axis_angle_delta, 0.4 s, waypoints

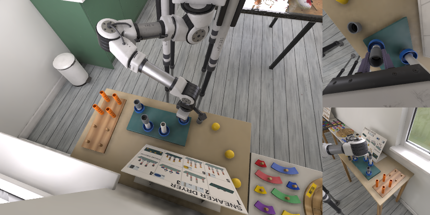R 555 20 107, 0 0 -100, 94 -34 0, 32. Base. Camera 853 -4 815, -41 -13 -90, -19 98 -6

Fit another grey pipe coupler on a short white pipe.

position: 0.0 0.0 0.0; rotation: 0.19 -0.98 0.04 0.2; gripper: 5.6
base: 0.0 0.0 0.0
